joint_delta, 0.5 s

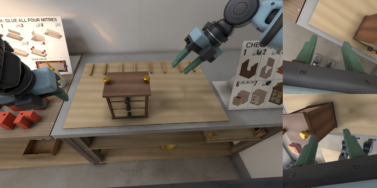R joints 127 46 -98 92 122 -67 40, 550 -165 225, 2 54 -84, 1 -84 -54, 50. L joints 151 55 -114 136 -94 79 -85, 422 233 225, 36 5 -93, 26 -96 4, 50. Torso joints 417. Base. Head -3 50. Camera 185 -4 519, 64 -3 -77, -5 -100 0

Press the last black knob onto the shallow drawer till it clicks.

done
